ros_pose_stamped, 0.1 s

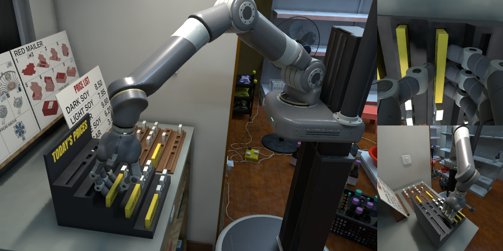R 669 377 975, 18 -3 -98, 97 -13 18, 10, tips 0 -17 176, 30 16 178, 0 16 178, -30 15 178. Base. Camera 478 1088 1541, -1 -89 -46, -100 -1 4
pose: {position: {x: 0.6694, y: 0.3767, z: 0.9750}, orientation: {x: 0.749, y: 0.656, z: 0.060, w: 0.071}}
gripper: {position: 0.0095}
thumb: {thumb_x: 0.0000, thumb_y: -0.0170, thumb_z: 0.1758}
index: {index_x: 0.0303, index_y: 0.0157, index_z: 0.1775}
middle: {middle_x: 0.0000, middle_y: 0.0159, middle_z: 0.1776}
ring: {ring_x: -0.0303, ring_y: 0.0152, ring_z: 0.1777}
base: {forward: 0.0000, left: 0.0000, turn_left: 0.000}

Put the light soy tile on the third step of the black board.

pose: {position: {x: 0.6695, y: 0.3765, z: 0.9747}, orientation: {x: 0.750, y: 0.655, z: 0.060, w: 0.071}}
gripper: {position: 0.0083}
thumb: {thumb_x: 0.0000, thumb_y: -0.0180, thumb_z: 0.1758}
index: {index_x: 0.0303, index_y: 0.0139, index_z: 0.1770}
middle: {middle_x: 0.0000, middle_y: 0.0152, middle_z: 0.1769}
ring: {ring_x: -0.0303, ring_y: 0.0133, ring_z: 0.1771}
base: {forward: -0.0002, left: 0.0000, turn_left: 0.000}
